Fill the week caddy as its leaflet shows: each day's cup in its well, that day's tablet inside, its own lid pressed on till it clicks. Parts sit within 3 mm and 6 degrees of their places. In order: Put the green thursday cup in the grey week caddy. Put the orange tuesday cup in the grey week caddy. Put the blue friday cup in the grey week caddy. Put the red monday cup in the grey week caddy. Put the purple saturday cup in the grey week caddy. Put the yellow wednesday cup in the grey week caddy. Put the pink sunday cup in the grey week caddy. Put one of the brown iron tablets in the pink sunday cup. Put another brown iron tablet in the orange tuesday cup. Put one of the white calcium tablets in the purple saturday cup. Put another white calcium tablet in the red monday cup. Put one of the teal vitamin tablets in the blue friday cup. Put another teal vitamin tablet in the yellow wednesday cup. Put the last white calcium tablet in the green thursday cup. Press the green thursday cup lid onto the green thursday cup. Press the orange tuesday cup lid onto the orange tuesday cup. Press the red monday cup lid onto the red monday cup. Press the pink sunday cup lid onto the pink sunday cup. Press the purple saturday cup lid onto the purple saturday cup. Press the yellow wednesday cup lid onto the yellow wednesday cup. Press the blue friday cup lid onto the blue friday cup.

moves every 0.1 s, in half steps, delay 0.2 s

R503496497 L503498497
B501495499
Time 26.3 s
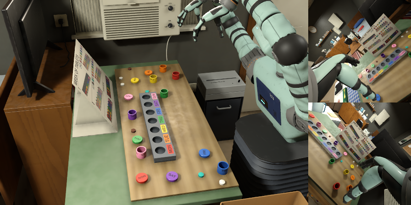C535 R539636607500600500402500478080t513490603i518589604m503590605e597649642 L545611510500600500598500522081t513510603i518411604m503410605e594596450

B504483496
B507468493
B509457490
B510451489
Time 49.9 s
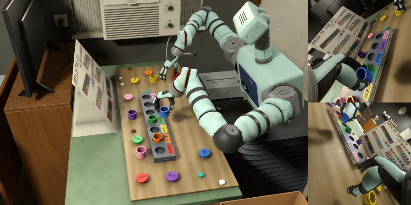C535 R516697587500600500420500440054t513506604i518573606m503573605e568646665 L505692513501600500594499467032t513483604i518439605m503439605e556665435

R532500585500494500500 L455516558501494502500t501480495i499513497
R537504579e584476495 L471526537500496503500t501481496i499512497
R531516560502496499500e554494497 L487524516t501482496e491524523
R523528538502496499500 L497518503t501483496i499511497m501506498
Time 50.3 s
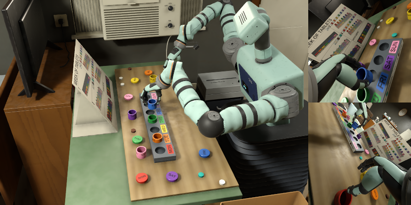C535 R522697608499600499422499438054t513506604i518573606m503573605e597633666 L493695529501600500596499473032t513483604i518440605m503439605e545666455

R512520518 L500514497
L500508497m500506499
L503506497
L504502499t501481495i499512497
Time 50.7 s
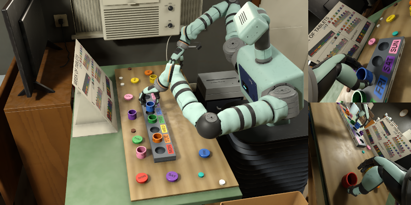C535 R525702614500600499423500436054t513506604i518573606m503573605e601633665 L492699529500600500596500473032t513484604i518440605m504439605e545669456

L504500499
hold
Lt501482496m501507498
hold
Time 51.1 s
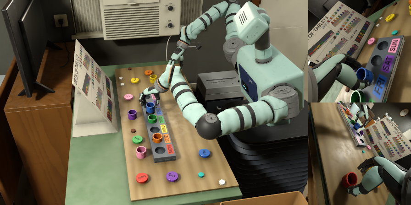C535 R525702614500600500423500436054t513506604i518573606m503573605e601633665 L492700529500600500596500473032t512483604i518439605m503439605e545670455

hold
R503496500
Lt502483496i499511498
L503498495
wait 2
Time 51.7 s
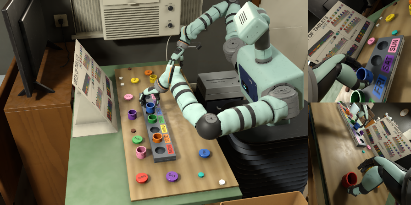C535 R525702614500600500423500436054t513506604i518573606m503573605e602633665 L492700529500600500596500473032t512484604i518440605m503439605e545670455

Lt501484496m500506498
Li499510497
Lt501485497
Lt501484497
Lt501481495i500512497m501506498
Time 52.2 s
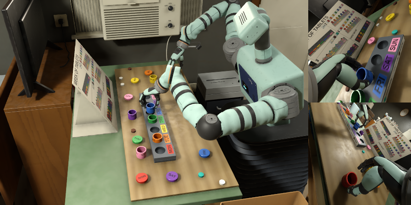C535 R525702614500600500423500436054t513506604i518573606m503573605e602633665 L492700529500600500596500473032t513484604i518439606m503439605e545670455

Lt501479495i500513497m501507498
hold
Li499513497
Lt502479495
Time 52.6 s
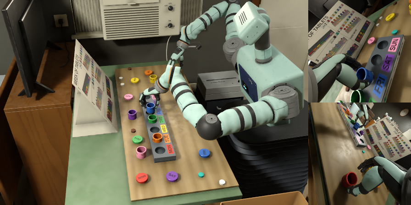C535 R525702614500600500423500436054t513506604i518573606m503573605e602633665 L492700529500600500596500473032t513484604i519440605m503439605e545670455

hold
L499500498t502481495i499512497
L499506498
L500510500
L502514499
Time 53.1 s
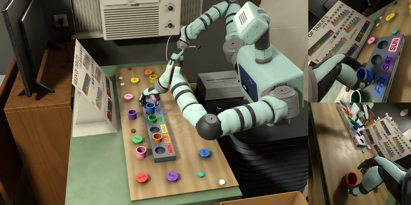C535 R525702614500600500423500436054t513506604i518573606m503573605e602633665 L492700529500600500596500473032t513484604i519440605m503439605e545670455

L503516497
L503516497
hold
L502500499
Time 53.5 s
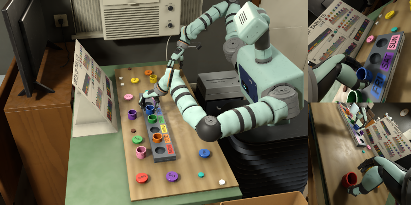C535 R525702614500600500423500436054t513506604i518573606m503573605e602633665 L492705529500600500596500473032t513484604i519440605m503439605e545673455

hold
hold
R502520496t500503500i500498500m500497500 L502498499500498500500t501486497i499509498m500505498
R503538495t500509500i500492500m500492500 Lt500495500i500503500m500502500
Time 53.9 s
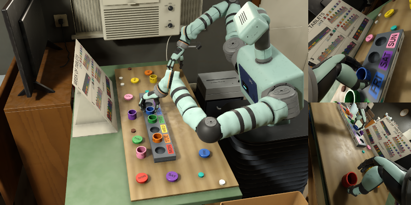C535 R525702614500600500423500436054t513506604i518573606m503573605e602633665 L492705529500600500596500473032t513484604i519440605m503439605e546673455

R503528497t500512500i500489500m500488500 Lt500501500i500499500m500499500
R503512497t500511500i500489500m500489500 Lt500501500i500499500m500498500
Rt500505499i500497499m500498499 L503496497t500501500i500498500m500498500
Rt501511498i500494499m500498499 L503494497t500502500i500497500m500497500
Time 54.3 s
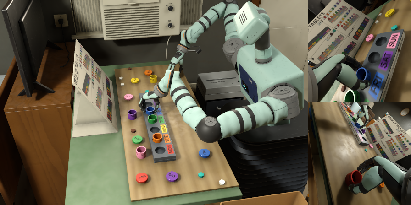C535 R525708613500600500423500436037t513514605i518564606m503564605e598633665 L491705529500600500597500474035t513486605i519439605m503439605e545673455

Rt501519495i499489497m500496498 L502484499t500505500i500494500m500494500
Ri499488497m500494498 L502468496t500509500i500490500m500490500
Rt501519495i499486497m500492498 L505450478t500507500i499491500
R502492499 L509442454500498500500i499495500
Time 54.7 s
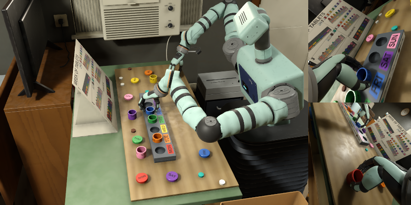C535 R525708613500600500423500436032t513518604i518563605m503562605e598633665 L491703529500600500597500474042t513489604i519434605m503434605e545671455

R502464493 L511458423
R500436487500498500500 L514478400500498500500
R492428462 L515492389500496500500
R483432439500498500500 L515498386
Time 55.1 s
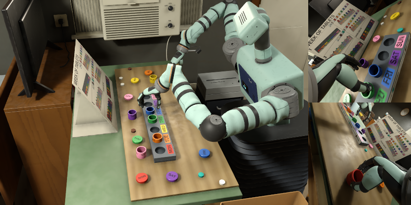C535 R525705613500600500423500436031t513518604i517562605m503561605e599633665 L493695519500600500597500475055t513494605i518427606m503427605e548667447

R477458425 L512498389500498497500
R476484421 L512498389500498497500
R482496419498498501500 L513498388499496498500
R489496418 L515498389
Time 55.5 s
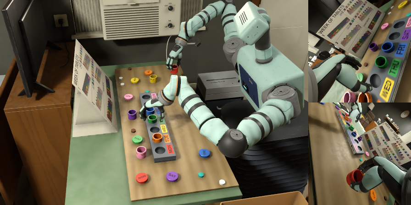C535 R522693601500600500424501435031t513518604i517562605m503561605e592635666 L495694495500600500597500477055t513495605i518427606m503427605e561667430

R494496417 L516498391500498500500
R496496417500498500500e392550473 L515498389500498500500
R501496416e397538461 L513498390
R502498415e398534449 L513498390499496498500
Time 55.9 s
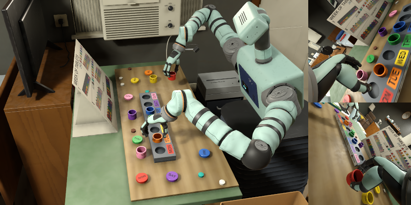C535 R518692583500600500424500435031t513518604i517562605m503561605e569645665 L498694470500600501598500479055t513495605i518427606m503427605e576666417

R496498407 L515496389
R491498398498498501500 L513496393498496501500
R487498394 L511498413
R484498393 L510498434
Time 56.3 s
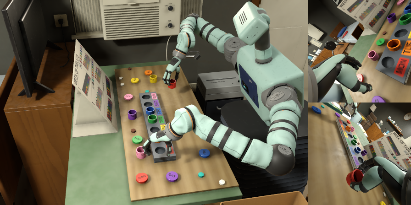C535 R517692564501600500425501434031t513518604i517562605m503561605e546653653 L501694445500600500598500481055t513495605i518427606m503427605e590664411

R484498393498498501500 L506496464
R486498395
R487498397498498501500
R485496398498498501500
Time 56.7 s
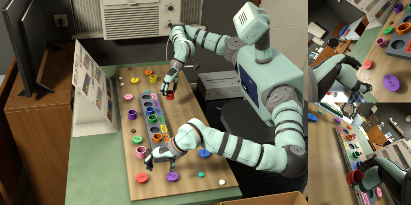C535 R513692536500600501426501433031t513518604i517562605m503561605e526656624 L502694430500600500598500482055t513495605i518427606m503427605e596663409

R484498396498498501500
R484498396
R483498395498498501500
R484496396
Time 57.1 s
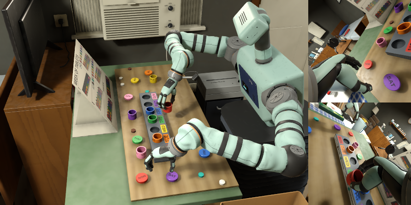C535 R510692513500600501427501432031t513518604i517562605m503561605e521656599 L502694430500600500598500482055t513495605i518427606m503427605e596663409

R483498398496498501500
R483498398
R483500398497498503500
R484502402
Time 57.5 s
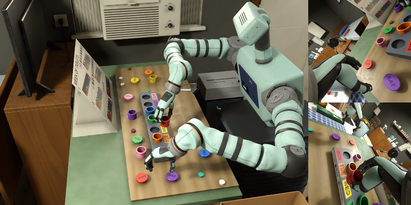C535 R507692491501600501428502431031t513518604i517562605m503561605e522657582 L502694430500600500598500482055t513495605i518427606m503427605e596663409

R486512423497498503500
R490522451
R493522479
R496516498
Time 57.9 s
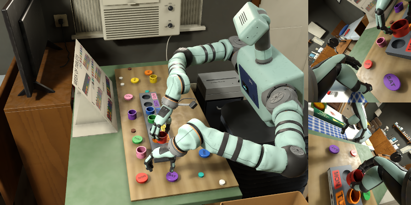C535 R504694470501600502429502430031t513518604i517562605m503561605e530658560 L503694430500600500598500482055t513495605i518427606m503427605e596663409

R498510504
R501506504
R501504504
hold
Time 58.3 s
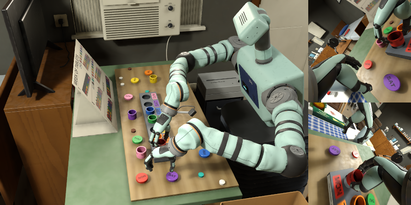C535 R503699467500600500429500430031t513518604i517562605m503561605e532661557 L502694430500600500598500482055t513495605i518427606m503427605e596663409

R500498503
R501498504
R503498503
hold
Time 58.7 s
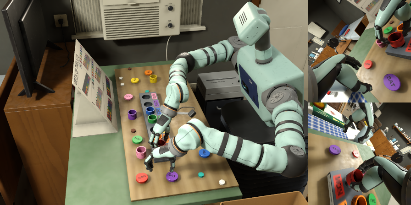C535 R503700467500600500429500430031t513518604i517562605m503561605e531662557 L502694430500600500598500482055t513495605i518427606m503427605e596663409

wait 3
L503496503
L502496506
hold
Rm501494499 L501496504
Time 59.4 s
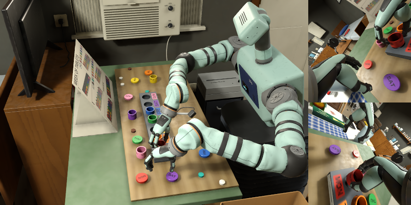C535 R503700467500600500429500430031t513518604i517562605m503561605e532662557 L503694430500600500598500482055t513495605i518427606m503427605e596663409

hold
hold
hold
hold
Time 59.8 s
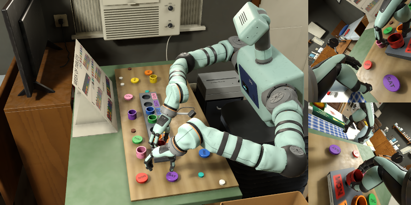C535 R503700467500600500429500430031t513518604i517562605m503561605e532662557 L502694431500600500598500482055t513495605i518427606m503427605e596663409

hold
R502500506
R501504507
R501510507
R501514504
R503516503
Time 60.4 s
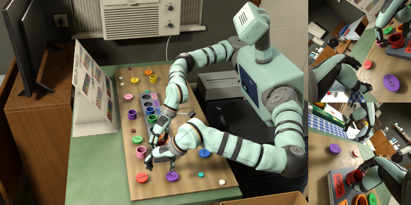C535 R502701467500600500429500430031t513518604i517562605m503561605e531662558 L502694431500600500598500482055t513495605i518427606m503427605e596663409

R503516503
R503508503
hold
hold
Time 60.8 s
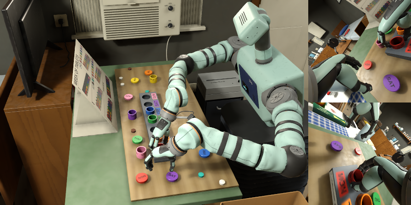C535 R502705467500600500429500430031t513518604i517562605m503561605e531665558 L502694431500600500598500482055t513495605i518427606m503427605e596663409

R503498503500498500500t501510498i500493499m500497499
Rt500499500i500499500m500499500
Ri500501500m500501500
Rt500499500i500502500m500502500
R503496503t500499500i500502500m500503500
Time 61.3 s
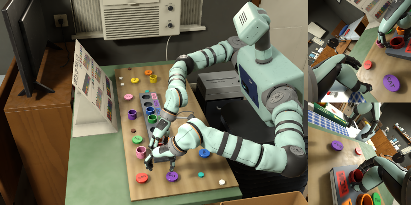C535 R502705467500600500430500429033t513516604i518563605m503562605e531665558 L502694431500600500598500482055t513495605i518427606m503427605e596663409

R503494503t500498500i500503500m500503500
R503482503t500490500i500508500m500508500
R501470507t500490500i500508500m500508500 L501496507
R500460528500504500500 L493496529
R501458554500506500500t500497500i500502500 L485498557
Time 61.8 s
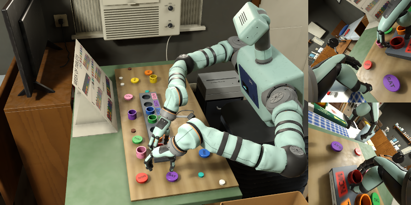C535 R502703468500600500430500429045t512511604i518569605m503568605e531665558 L502694431500600500598500482055t513495605i518427606m503427605e596663409

R498470582500508500500 L478498580
R495486600500512500500 L473498595
R496494608500512497500 L471498600
R497496606500512497500 L472500598
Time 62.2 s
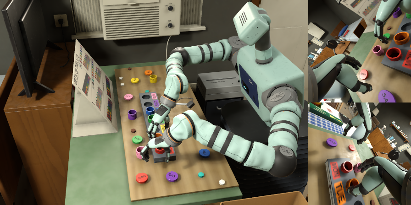C535 R502697481499600500426499433054t512506604i518573605m503573605e526661569 L498694444500600500598500482055t513495605i518427606m503427605e589665411

R497498606502512499500 L472500598
R497498606503510500500 L472498598
R497498606502510499500 L472498598
R497496606503512497500 L472498598
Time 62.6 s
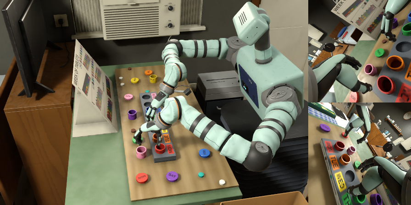C535 R500697504499600499420499440054t512506604i518573605m503573605e521660591 L491695466500600500598500482055t513495605i518427606m503427605e575667418

R496498608503512497500 L472500598
R496498608502512499500 L472500598
R497498606502512499500 L472498598
R497496606502512499500 L472498598
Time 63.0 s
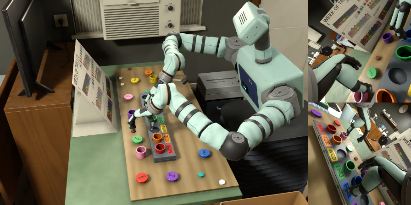C535 R499697527499600500415499447054t512506604i518573605m503573605e522659612 L484696487500600500598500482055t513495605i518427606m503427605e560668430

R497496606502512499500 L472500598
R497498606502512499500 L474500597
R497498606502510499500 L474504594501500502500
R496496605502510499500 L475510589
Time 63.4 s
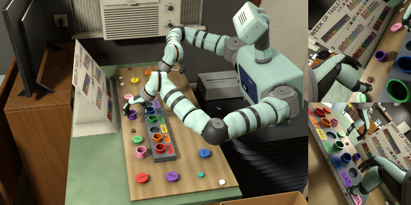C535 R498697553500600500410499456054t512506604i518573605m503573605e533658638 L476696512501600499598499482055t513495605i518427606m503427605e546667452

R497498603502512499500 L482520567
R496498602502512499500 L491528539
R498496601500512500500 L496518514
R498496601500512500500 L500504500
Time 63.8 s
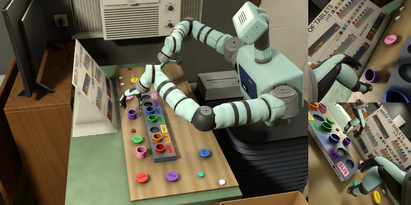C535 R496697574500600500407500462054t512506604i518573605m503573605e544655651 L472700526501600499598499482055t513495605i518427606m503427605e542668464

R498500601502512499500 L503498497
R497506596503510500500
R498518572501508502500
R500526544500508500500
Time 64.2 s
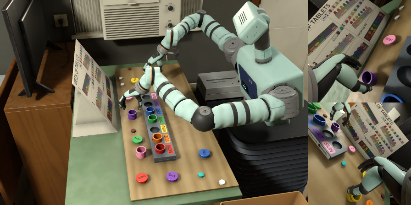C535 R495697597500600500404500471054t512506604i518573605m503573605e561650662 L472702528500600500598500482055t513495605i518427606m503427605e542670466

R501518520
hold
hold
hold
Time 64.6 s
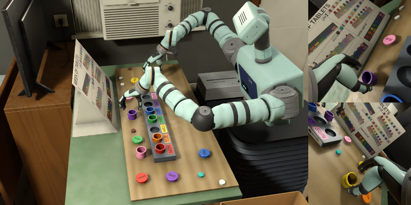C535 R495702605500600500403500475054t512506604i518573605m503573605e569647665 L471702528500600500598500482055t513495605i518427606m503427605e542670466

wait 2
R502496496 L502496496
L503496495
R502496496
hold
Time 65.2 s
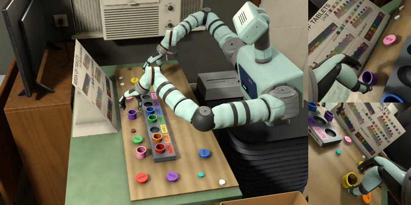C535 R495702605500600500403500475054t512506604i518573605m503573605e568647665 L471702527500600500598500482055t513495605i518427606m503427605e542670466

hold
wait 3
L503518497t500494500i500505500m500506500
L503538497t500488500i500510500m500511500
L502530499t500488500i500511500m500512500
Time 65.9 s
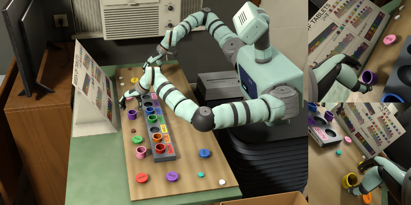C535 R495702605500600500403500475054t512506604i518573605m503573605e568647665 L471702527500600500598500482055t513494605i518427606m503427605e542670466

L503512500t500498500i500501500m500501500
L504504499t500492499i500505499m500502500
Lt501485497i500509498m500504499
Lt501479495i500514497m501508498
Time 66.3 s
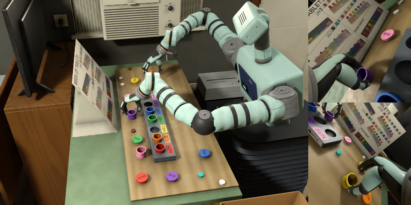C535 R495702605500600500403500475054t512506604i518573605m503573605e568648665 L471708527500600500598500482037t513485605i518436606m503436605e542673466

hold
Lt501481495i499514497m500509498
L502492499t502481495
L504474499i499513497
